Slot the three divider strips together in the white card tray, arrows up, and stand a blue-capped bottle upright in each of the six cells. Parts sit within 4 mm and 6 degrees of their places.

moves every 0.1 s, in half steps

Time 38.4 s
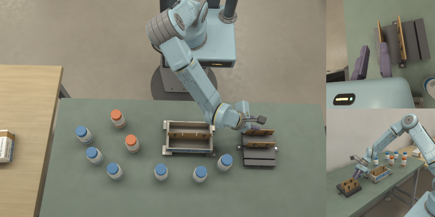C567 R581771344580559497496500400022e496692396

R516512499
hold
hold
hold
R500516500
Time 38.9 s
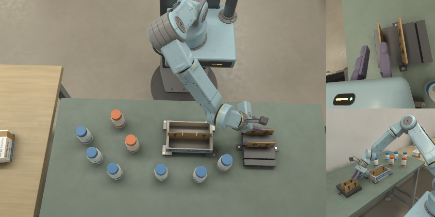C567 R582773344580559497496500400022e497693394

R500532500498500500500
R500538500
R500536502
R500530502
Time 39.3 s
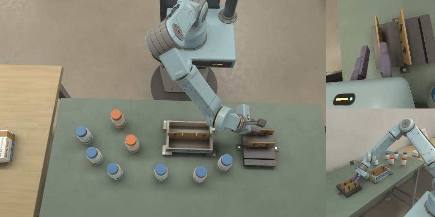C567 R582780345580559496496499400022e495698390

R500522502500500500478
R501512504
R500506502
hold
